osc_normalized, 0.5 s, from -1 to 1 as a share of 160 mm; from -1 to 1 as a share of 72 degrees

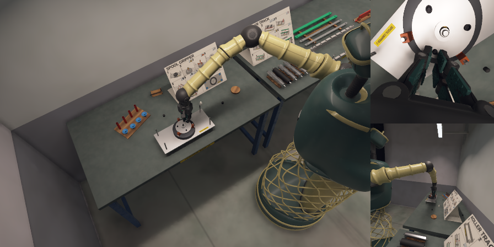R 819 161 961, 1 -1 -100, 100 6 1, 14. Base. Camera 266 916 2289, 34 -44 -83, -88 -47 -11

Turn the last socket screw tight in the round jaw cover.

[0.071, 0.057, 0.001, -0.002, 0.003, 0.779, 0.75, 0.000, 0.000, 0.000]
